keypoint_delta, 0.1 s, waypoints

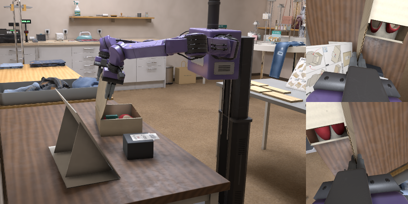R -298 361 2005, -19 96 -21, -95 -23 -21, 6. L -198 360 1584, -26 96 12, 94 23 24, 6. Base. Camera 1379, 0 24 97, 100 -2 0

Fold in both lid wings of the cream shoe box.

R536510494480495491492499509 L529510521479495500497499489 B499500500
